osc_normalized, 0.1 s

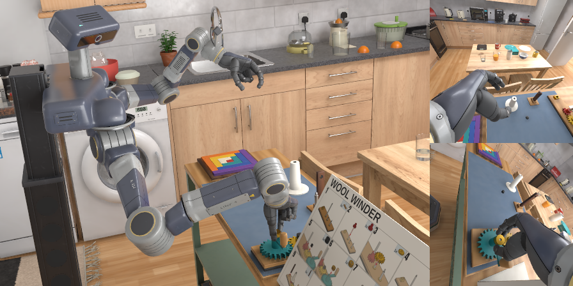R 469 -431 88, -1 0 -100, 56 83 -1, 24, tips 14 26 124, 24 64 126, 7 66 125, -11 43 56, -22 42 51. L 590 37 358, 9 -65 -76, -99 -14 0, 50, tips 15 -15 124, 24 -79 125, 6 -80 125, -10 -40 66, -22 -39 59. Base. Camera 25 -1522 782, 25 90 -35, 95 -29 -7

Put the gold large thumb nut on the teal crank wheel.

[-0.006, -0.001, 0.005, -0.001, 0.005, 0.298, 0.50, 0.000, 0.000, 0.000, 0.000, 0.000, 0.000, 0.000, 0.000, 0.000, 0.000, 0.000, 0.000, 0.000, 0.000, 0.000, 0.000, 0.000, 0.000, 0.000, 0.000, 0.000, -0.03, 0.000, 0.000, 0.000, 0.000, 0.000, 0.000, 0.000, 0.000, 0.000, 0.000, 0.000, 0.000, 0.000, 0.000, 0.000, 0.000, 0.000, 0.000]
